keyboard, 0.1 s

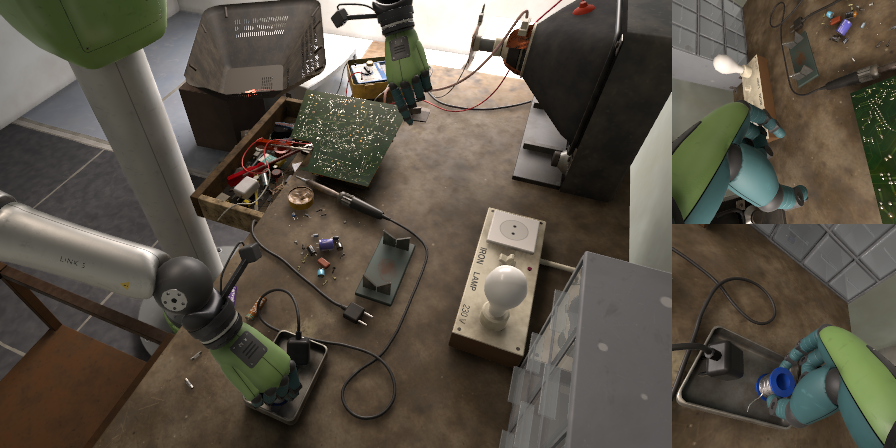R -118 664 288, 0 100 -1, 83 -1 -56, 18, tips 14 24 124, 15 70 125, 7 45 63, -10 43 56, -22 42 51. L 121 513 790, 31 94 12, 5 -14 99, 43, tips 15 -7 124, 15 -87 126, 6 -44 74, -10 -40 66, -21 -39 60. Camera 1451, -3 73 68, 100 4 0

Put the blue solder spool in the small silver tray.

R> z12 ring 0 -1 1 little 0 0 3 L> x1
